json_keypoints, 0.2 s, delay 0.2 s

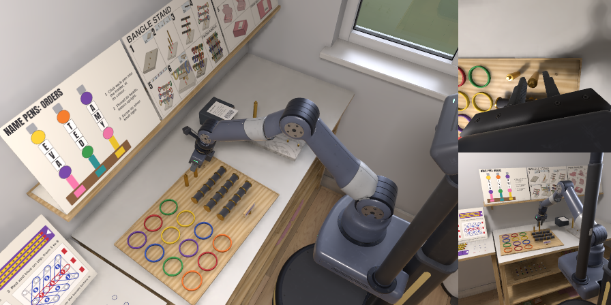R 691 98 883, 31 6 -95, 22 -98 0, 35. Base. Camera 90 815 2078, 34 -54 -77, -85 -53 0
{"arm": {"points": [654.7, 90.1, 997.4, 685.6, 124.8, 883.3, 697.4, 71.0, 883.5]}, "base": [0.0, 0.0, 0.000]}

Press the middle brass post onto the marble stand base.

{"arm": {"points": [655.0, 90.2, 997.1, 689.9, 108.0, 883.2, 694.2, 88.5, 883.2]}, "base": [0.0, -0.1, 0.000]}
